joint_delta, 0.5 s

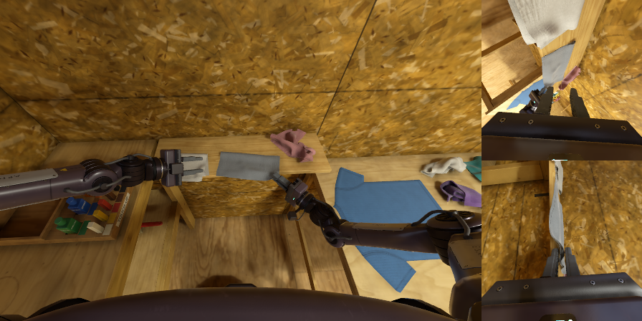R joints 46 44 -115 74 58 14 -17, 542 -140 1007, 74 67 -2, 1 1 100, 12. L joints 93 68 -130 111 2 10 -162, 520 145 1118, 47 -73 -49, 72 0 69, 30. Torso joints 931. Base. Head 0 52. Camera 131 0 1635, 62 0 -79, 0 -100 0

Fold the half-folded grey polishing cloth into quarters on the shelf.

R497498502495501502502494 B500500500 E500500
